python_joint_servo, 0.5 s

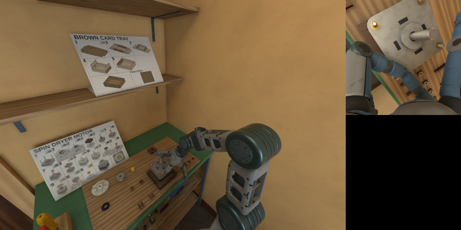R joints 68 -75 2 131 -13 26 67, 476 -40 100, 32 25 -92, 62 -79 0, 2, tips 0 -10 128, 113 0 148, 0 10 128, -113 0 147. Torso joints 583. Base. Camera 22 128 730, 80 -33 -50, -38 -93 0
arm.servo_j([1.188, -1.306, 0.028, 2.289, -0.235, 0.456, 1.170])
arm.gripper.move(0.002)
arm.move_thumb(0.000, -0.010, 0.128)
arm.move_index(0.113, 0.000, 0.148)
arm.move_middle(0.000, 0.010, 0.128)
arm.move_ring(-0.113, 0.000, 0.147)
torso.move(0.583)
base.move(0.000, 0.000, 0.000)

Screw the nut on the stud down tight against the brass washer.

arm.servo_j([0.894, -1.508, -0.087, 2.430, 0.377, 0.500, 2.256])
arm.gripper.move(0.000)
arm.move_thumb(0.000, -0.004, 0.123)
arm.move_index(0.107, 0.000, 0.151)
arm.move_middle(0.000, 0.001, 0.120)
arm.move_ring(-0.107, 0.000, 0.151)
